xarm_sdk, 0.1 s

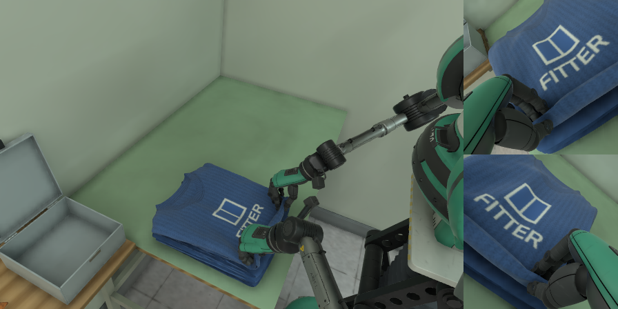R 340 -88 92, -7 11 -99, 99 12 -6, 4, tips 16 32 125, 21 50 126, 4 51 125, -13 48 122, -28 49 110. L 338 91 92, -8 -11 -99, -99 13 6, 2, tips 19 -41 123, 24 -59 126, 5 -57 126, -13 -51 122, -27 -51 109. Base. Camera 244 564 792, 29 -72 -63, -90 -43 8
right.set_servo_cartesian([340.3, -88.4, 92.4, -176.8, -6.6, 96.8])
right.set_gripper_position(35)
right.move_thumb(15.9, 31.5, 125.2)
right.move_index(21.2, 50.1, 125.6)
right.move_middle(3.6, 50.9, 124.7)
right.move_ring(-12.6, 48.2, 121.9)
right.move_little(-28.0, 49.0, 109.5)
left.set_servo_cartesian([337.8, 90.7, 91.8, 176.3, -6.7, -97.1])
left.set_gripper_position(15)
left.move_thumb(19.5, -41.3, 122.8)
left.move_index(23.7, -59.3, 126.4)
left.move_middle(4.5, -56.6, 126.3)
left.move_ring(-12.8, -51.2, 121.9)
left.move_little(-27.3, -51.1, 109.2)
base.move(0.0, 0.0, 0.0)

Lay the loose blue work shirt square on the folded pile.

right.set_servo_cartesian([336.2, -88.3, 86.0, -176.8, -6.6, 96.8])
right.set_gripper_position(1)
right.move_thumb(19.2, 67.4, 109.7)
right.move_index(18.8, 31.0, 116.9)
right.move_middle(4.4, 43.6, 121.1)
right.move_ring(-12.0, 46.6, 121.8)
right.move_little(-27.5, 49.8, 109.5)
left.set_servo_cartesian([332.8, 90.6, 84.0, 176.3, -6.7, -97.1])
left.set_gripper_position(1)
left.move_thumb(19.5, -66.7, 110.4)
left.move_index(20.2, -39.5, 118.2)
left.move_middle(4.9, -46.3, 121.0)
left.move_ring(-12.5, -49.5, 121.2)
left.move_little(-27.2, -51.1, 109.2)
base.move(0.0, 0.1, 0.0)
